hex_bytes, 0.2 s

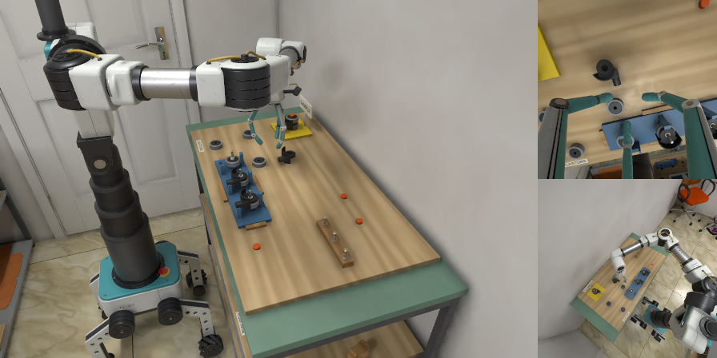R -9 652 1116, -1 100 -1, -45 -1 -89, 59, tips 0 -36 199, 31 18 200, -31 18 199. Base. Camera 782, -2 59 81, 100 3 0

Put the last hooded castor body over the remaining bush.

88A6168C68097F7817A9E800800800800800800800800800800800800
